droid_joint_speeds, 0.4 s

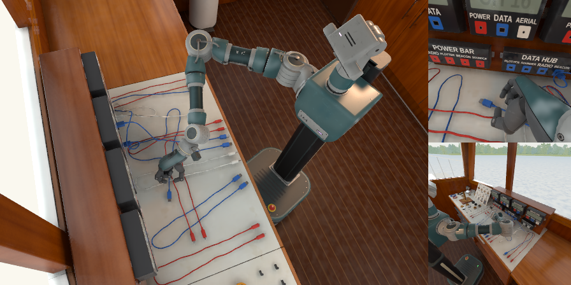R joints 91 59 -113 111 -152 48 -54, 602 -184 866, 31 43 -85, 85 -53 4, 11, tips 17 28 107, 17 66 108, 6 43 74, -10 40 66, -22 39 59. Torso joints 645. Base. Camera 810 165 1985, -36 -30 -89, -75 65 8

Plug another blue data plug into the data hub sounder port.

[-0.07, -0.17, 0.04, -0.15, -0.01, 0.05, 0.09, 0.88, 0.000, 0.000, 0.000, 0.000, 0.000, 0.000, 0.000, 0.000, 0.000, 0.000, 0.000, 0.000, 0.000, 0.000, 0.000, 0.000, 0.000, 0.000, 0.000]
